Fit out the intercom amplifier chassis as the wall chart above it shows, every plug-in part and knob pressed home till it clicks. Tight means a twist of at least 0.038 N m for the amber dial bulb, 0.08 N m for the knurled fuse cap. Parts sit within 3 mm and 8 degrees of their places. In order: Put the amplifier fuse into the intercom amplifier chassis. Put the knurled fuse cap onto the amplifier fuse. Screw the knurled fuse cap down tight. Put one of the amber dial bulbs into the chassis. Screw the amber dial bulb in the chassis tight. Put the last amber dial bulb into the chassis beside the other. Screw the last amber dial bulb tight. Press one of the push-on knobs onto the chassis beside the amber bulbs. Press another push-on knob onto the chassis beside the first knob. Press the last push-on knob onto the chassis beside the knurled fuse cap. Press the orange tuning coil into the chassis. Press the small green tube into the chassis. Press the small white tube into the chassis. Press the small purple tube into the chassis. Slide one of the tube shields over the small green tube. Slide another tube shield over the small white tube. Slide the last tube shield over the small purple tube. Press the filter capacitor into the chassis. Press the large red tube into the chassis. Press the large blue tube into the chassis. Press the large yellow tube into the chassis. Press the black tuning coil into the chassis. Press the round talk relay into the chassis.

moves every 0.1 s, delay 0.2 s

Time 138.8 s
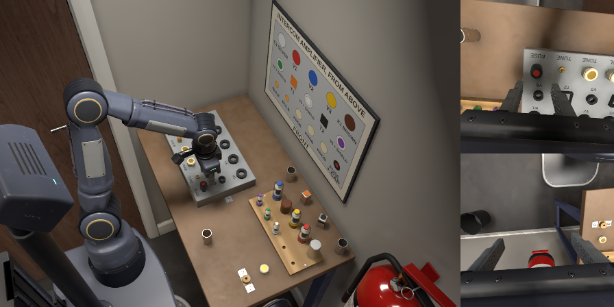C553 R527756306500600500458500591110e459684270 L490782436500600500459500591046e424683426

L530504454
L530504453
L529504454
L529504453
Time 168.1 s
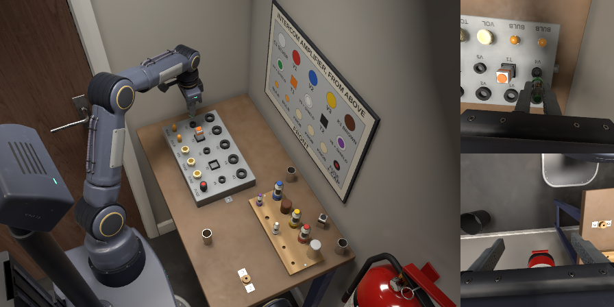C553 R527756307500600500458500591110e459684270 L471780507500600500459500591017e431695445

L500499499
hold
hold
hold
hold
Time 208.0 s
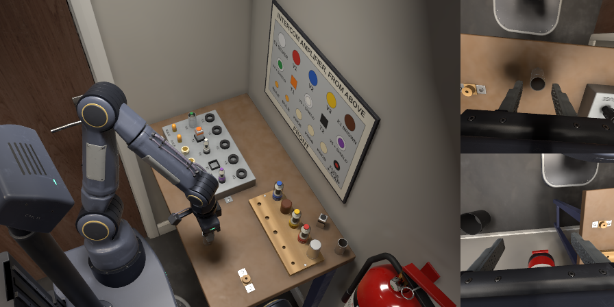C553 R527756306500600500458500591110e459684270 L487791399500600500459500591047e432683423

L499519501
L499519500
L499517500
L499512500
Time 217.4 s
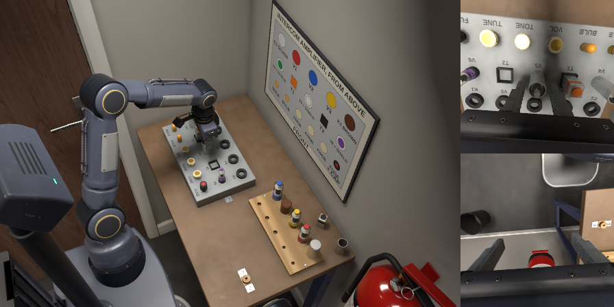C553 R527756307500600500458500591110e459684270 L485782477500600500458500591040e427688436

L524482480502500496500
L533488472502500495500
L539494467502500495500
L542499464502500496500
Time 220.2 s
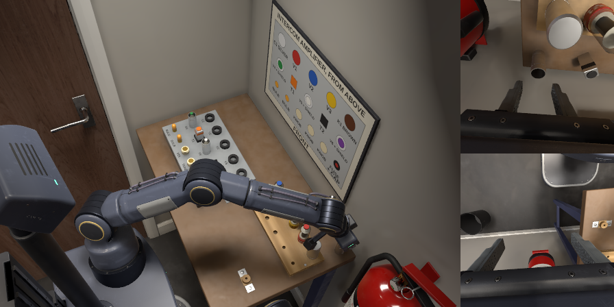C553 R527756306500600500458500591110e459684270 L589789392540590518458500591047e490720395

L499499501
hold
L498501501
L497504502
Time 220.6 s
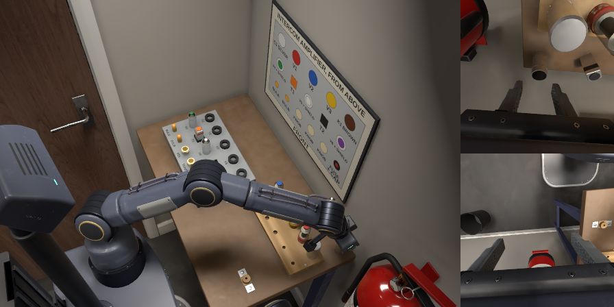C553 R527756306500600500458500591110e459684270 L589790392540590518459500591047e490720395

L498509502
L498517502
L498521501
L499519501
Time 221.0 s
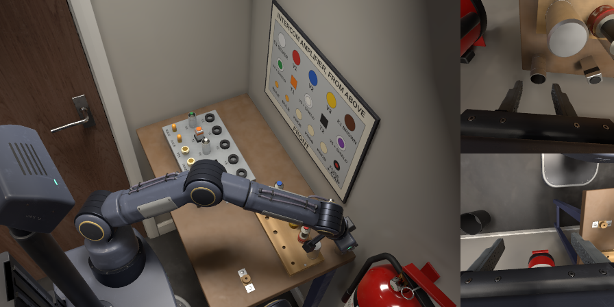C553 R527756306500600500458500591110e459684270 L589794392540590518459500591047e490721395

L499515501
L498511501
L498505501
L499501500
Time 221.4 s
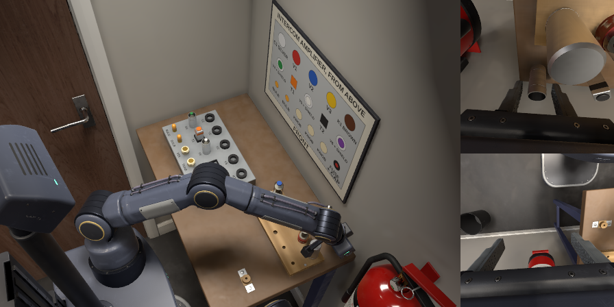C553 R527756306500600500458500591110e459684270 L589801392540590518459500591047e492723395

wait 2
L499499500500500500460
L499499501500500500460
L498499501500500500460
hold
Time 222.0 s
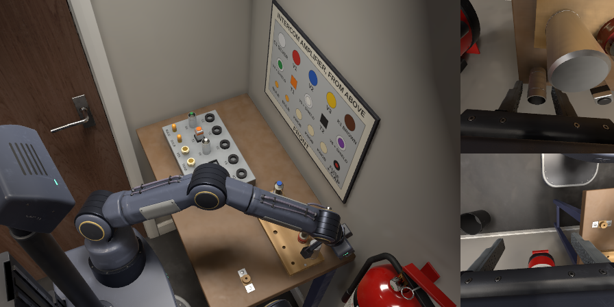C553 R527756306500600500458500591110e459684270 L589801392540590518459500591047e492724395

L499499500500500500461
hold
hold
hold
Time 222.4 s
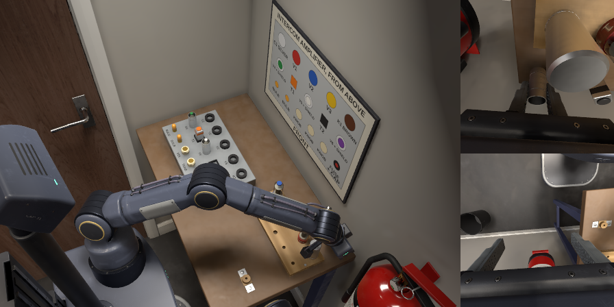C553 R527756306500600500458500591110e459684270 L589801392540590518458500591027e492724395

L498496501
L498491501
L498480501
L497468502
L493460504
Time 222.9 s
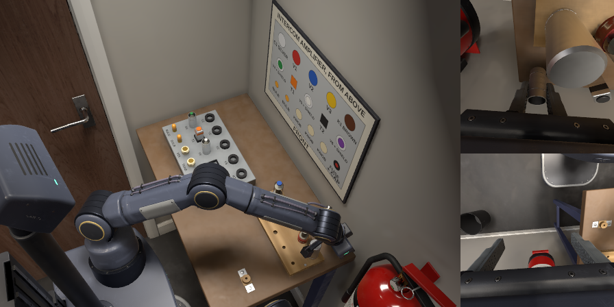C553 R527756306500600500458500591110e459684270 L589799392540590518459500591027e491722395

L488457506
L483459509
L479462513
L474469516
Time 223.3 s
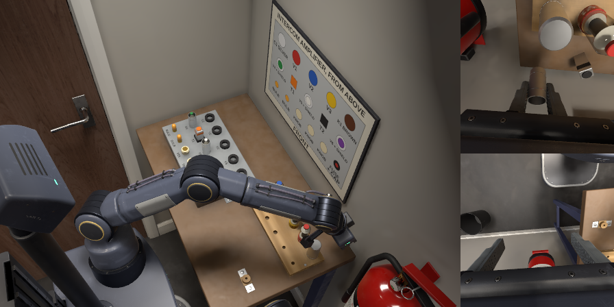C553 R527756306500600500458500591110e459684270 L586783394540590518459500591027e485712398

L469472520e472470519
L464478523e469471521
L459483526e464471522
L455489527
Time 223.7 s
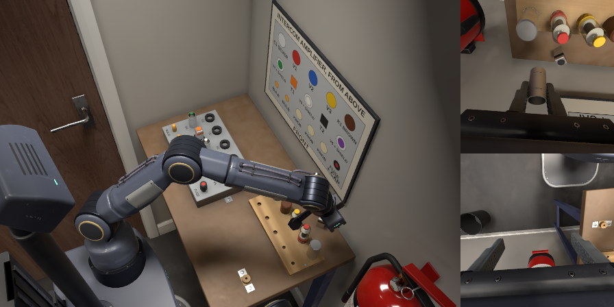C553 R527756306500600501458500591110e459684270 L575770401540590518459500591027e473700405

L453493529
L452496530
L452497530
L452498530
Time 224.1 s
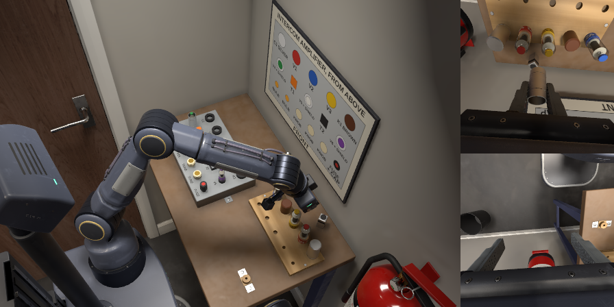C553 R527756306500600501458500591110e459684270 L556766413541590518459500591027e456689413

L453498529
L452498529
L452497529
L453497529
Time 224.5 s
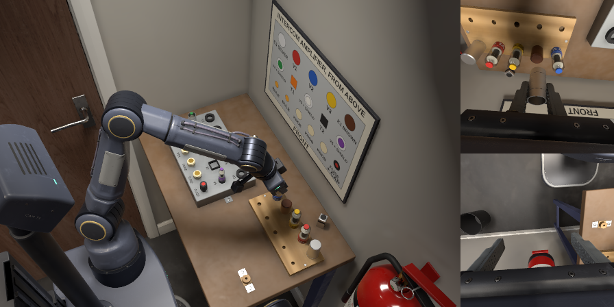C553 R527756306500600500458500591110e459684270 L537766425540590518459500591027e438683420

L452498530
L454499528
L455499527
L459500525
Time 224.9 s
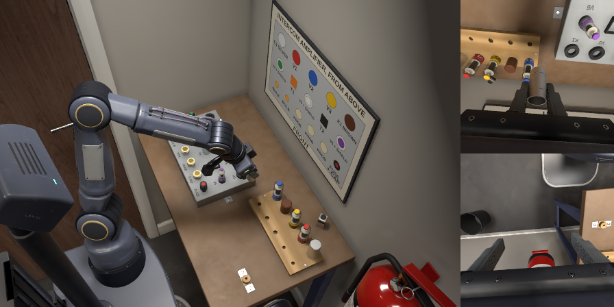C553 R527756306500600500458500591110e459684270 L517765437540590518459500591027e419682423

L466501520
L476503514
L486504508
L494504503
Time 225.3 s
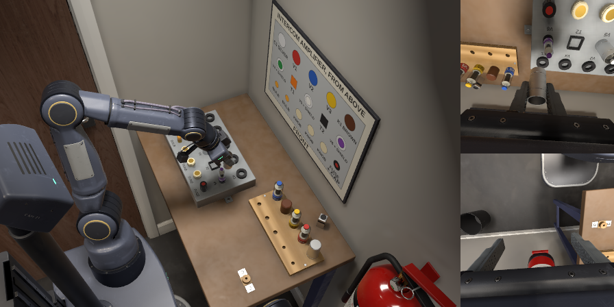C553 R527756306500600500458500591110e459684270 L502765447540590518459500591027e407682423

L498502501
hold
hold
hold
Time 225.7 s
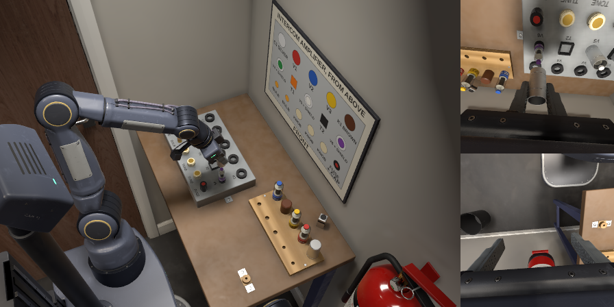C553 R527756306500600500458500591110e459684270 L499767449540590518459500591027e406682423

L499505499
L499511499
L499517499
L499519500
L499522500
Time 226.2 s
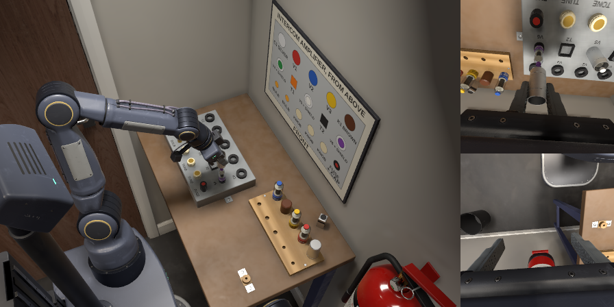C553 R527756306500600500458500591110e459684270 L499770448540590518459500591027e408682423

L499522500
L499522499
L499521499
L499518500
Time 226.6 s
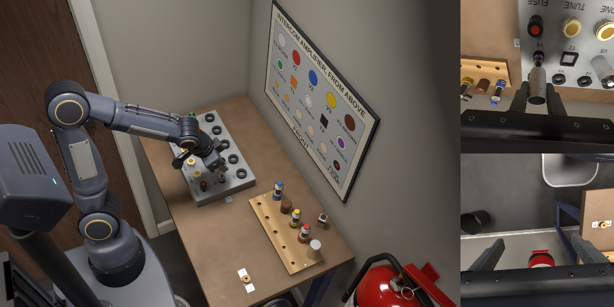C553 R527756306500600500458500591110e459684270 L499779448540590518458500591027e414682424

L499513500
L499506499
L499502499
hold
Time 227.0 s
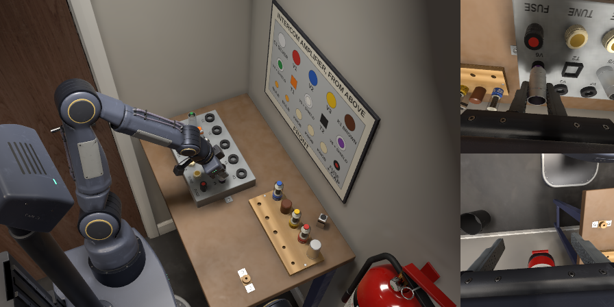C553 R527756306500600500458500591110e459684270 L499786448540590518458500591027e418682425

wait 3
L499501500
L499504500
L499505500
L500503500
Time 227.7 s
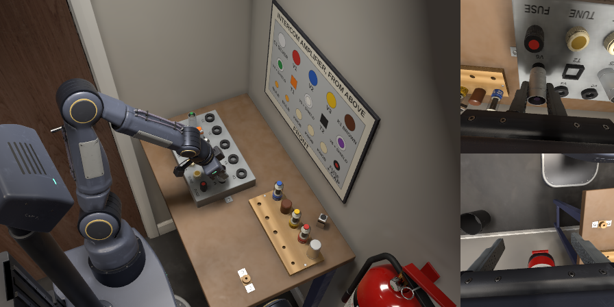C553 R527756306500600500458500591110e459684270 L499787448540590518459500591027e419682425

L500502500
L499501501
L497501501
L497501500
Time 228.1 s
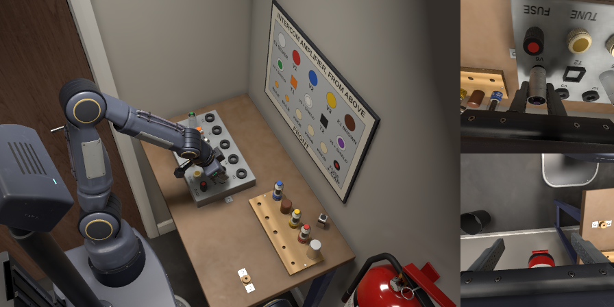C553 R527756306500600500458500591110e459684270 L500789448540590518459500591027e420683426

L497501499
L498501498
L499501498
L501501498
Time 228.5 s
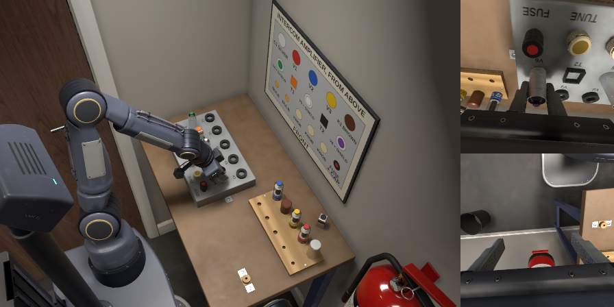C553 R527756306500600500458500591110e459684270 L499789448541590518458500591027e420683426

L501500499
L501499501
L500500502
L498501501
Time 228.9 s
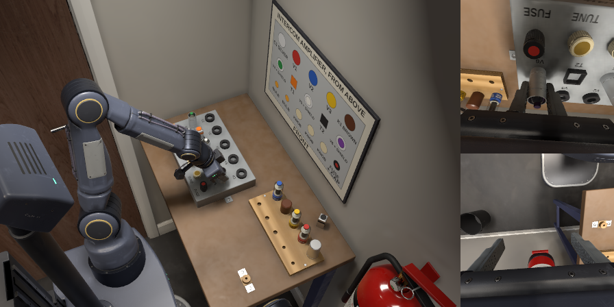C553 R527756306500600500458500591110e459684270 L500790448540590518458500591027e421683426

L498501501
L498501500
L499501499
hold
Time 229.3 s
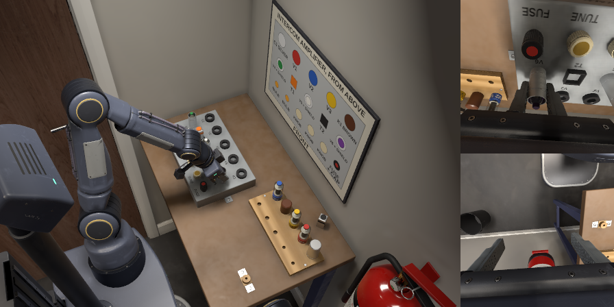C553 R527756306500600500458500591110e459684270 L500790449540590518459500591027e421683426

hold
L499501499500500500500
hold
hold
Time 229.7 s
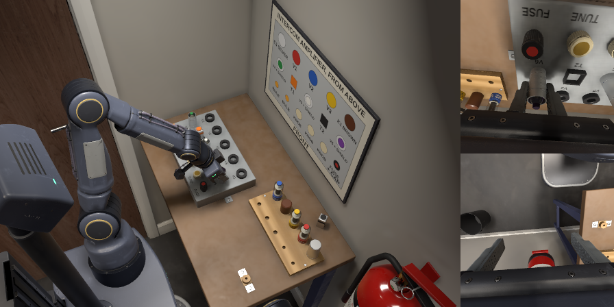C553 R527756306500600500458500591110e459684270 L500790449540590518458500591027e421683426

L499499500500500500513
hold
hold
hold
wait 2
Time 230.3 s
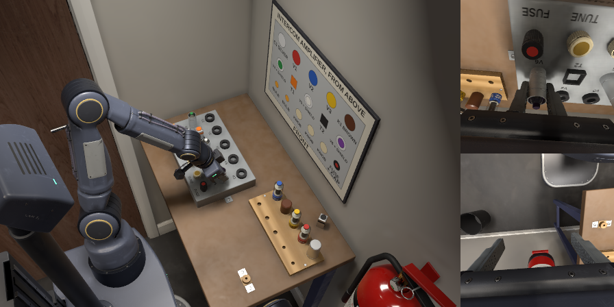C553 R527756306500600500458500591110e459684270 L499790449540590518458500591036e421683426

hold
L499494499
L499488499
L499477499
L500469499
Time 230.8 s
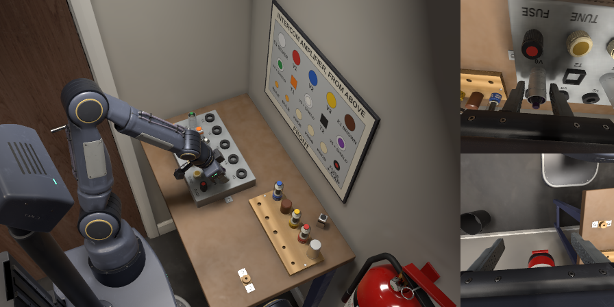C553 R527756306500600500458500591110e459684270 L500789448540590519458500591040e419682425

L503469495499496502500
L509476490498492504508
L520486481497490505500
L531492471496489506500
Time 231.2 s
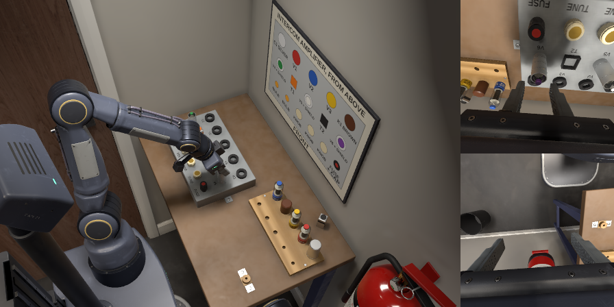C553 R527756306500600500458500591110e459684270 L500777447538591519455500589040e414682424

L537497465496488506500
L540500462496488506500
L540503463496488505500
L539504463495488505500
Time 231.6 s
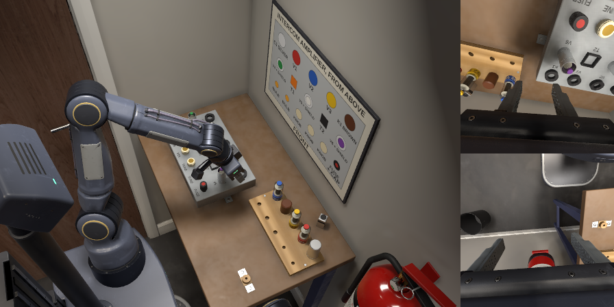C553 R527756306500600500458500591110e459684270 L514774435527594520441500581048e432683422

L539504462495488504500
L539504462495489504500
L540505462495489504500
L540505462495488504500
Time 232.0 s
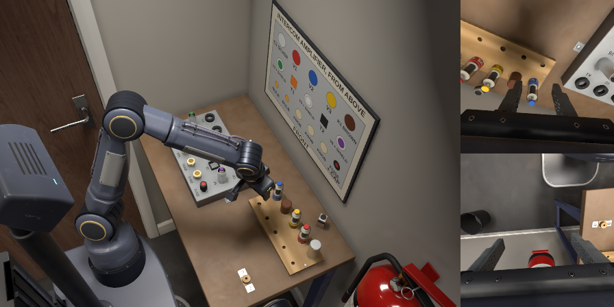C553 R527756306500600500458500591110e459684270 L531776419516597517428500569048e453688415

L541505462494488504500
L539505463494488503500
L539506463494488503500
L536505465494488503500
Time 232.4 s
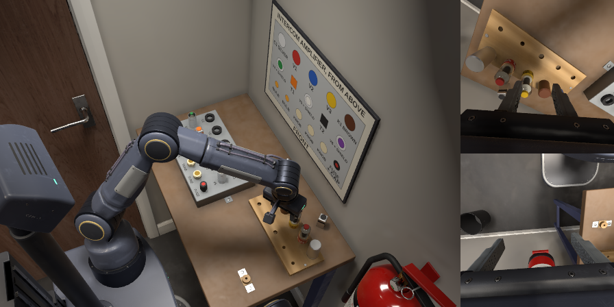C553 R527756306500600500458500591110e459684270 L548778403507599511417499555048e472699406

L531505471494488502500
L523506478494489501500
L514507486495493501500
L507506493497497500500
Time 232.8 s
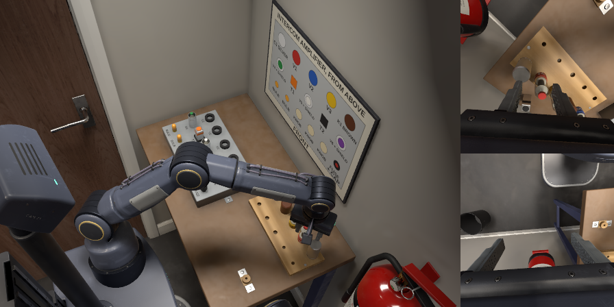C553 R527756306500600500458500591110e459684270 L562781389501600504408499540048e486714398

L502503498
hold
L498500501500500500500
hold
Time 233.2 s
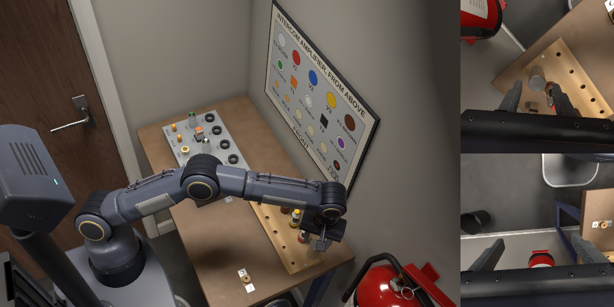C553 R527756306500600500458500591110e459684270 L566783386500600500407500535048e488717397

L499500501
L499503502
L499508503
L499515502
L499521501
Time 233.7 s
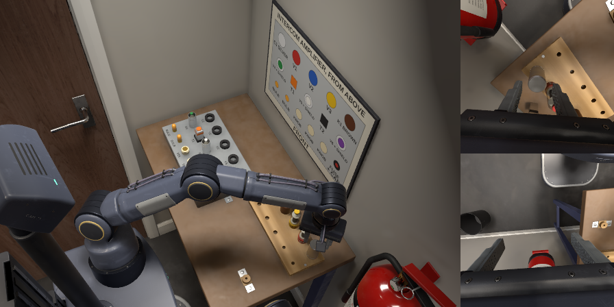C553 R527756306500600500458500591110e459684270 L566785387500600500407500535048e488717397

L498523501
L498521501
L499515500
L499508500
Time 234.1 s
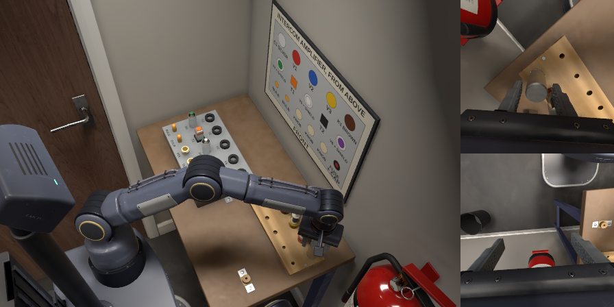C553 R527756306500600500458500591110e459684270 L565795387500600500406500535048e490719398

L499503500
hold
L499500500500500500460
L499499500500500500460
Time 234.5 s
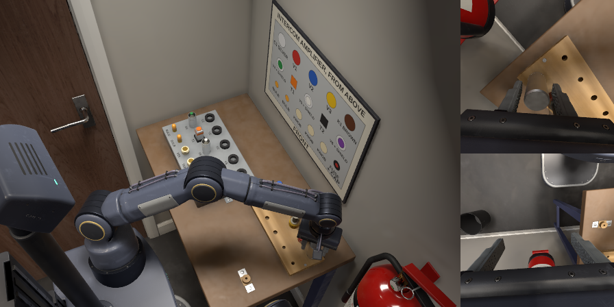C553 R527756306500600500458500591110e459684270 L566797387500600500406500535048e490720398

L498499501500500500460
L498499501500500500460
L499499501500500500466
L499499500
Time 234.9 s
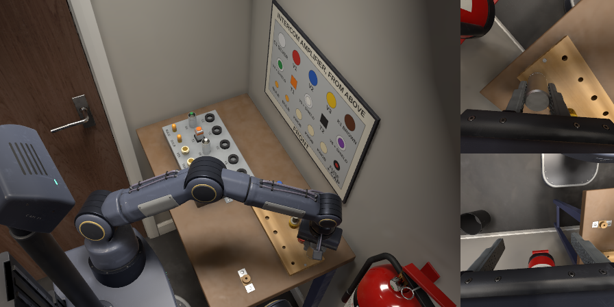C553 R527756306500600500458500591110e459684270 L566797387500600500406500535033e490720398

L499498500
L498493500
L498485501
L499471501
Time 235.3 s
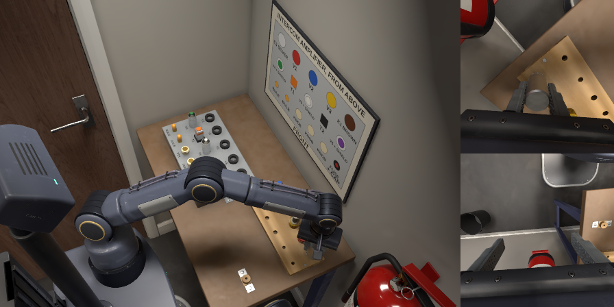C553 R527756306500600500458500591110e459684270 L566796387499600500406499535033e490720398

L499458501
L498448502
L496442503
L495442506
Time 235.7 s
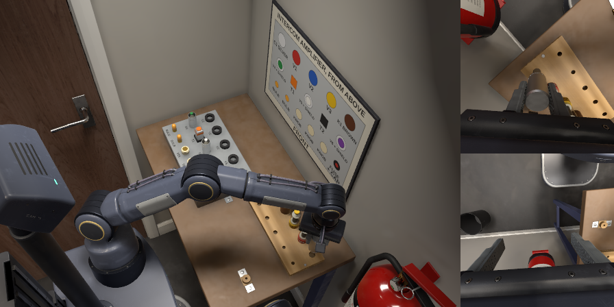C553 R527756306500600500458500591110e459684270 L566781387500600500406500535033e488717397

L493444508
L491451512
L489459515
L487473519
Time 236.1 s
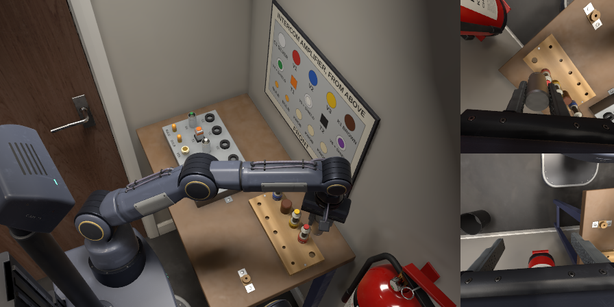C553 R527756306500600500458500591110e459684270 L563757390500600500406500535033e487715396

L485486523
L480497531
L475504539
L470508545
